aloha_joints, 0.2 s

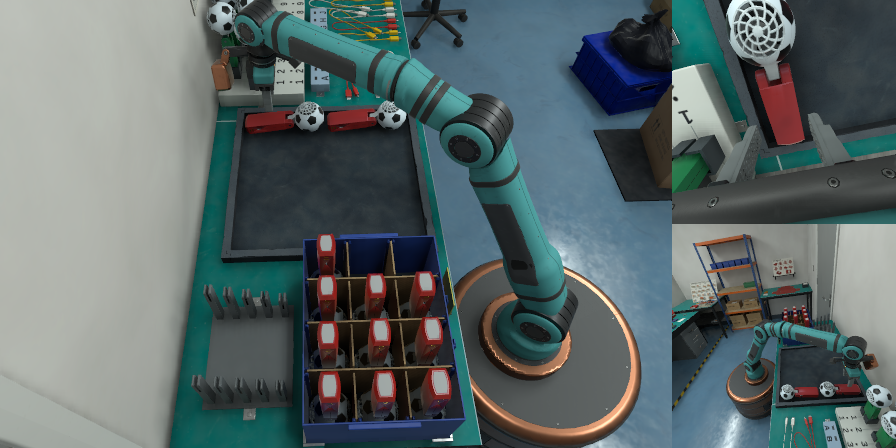R joints 30 28 61 0 90 -34, 815 -440 122, 0 0 -100, -7 100 0, 54. Base. Camera 596 547 1014, 2 -55 -83, -100 -4 0
[0.529, 0.492, 1.072, 0.004, 1.572, -0.599, 0.49, 0.000, 0.000, 0.000]

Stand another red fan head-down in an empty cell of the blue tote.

[0.530, 0.493, 1.146, 0.004, 1.500, -0.601, 0.49, 0.000, 0.000, 0.000]
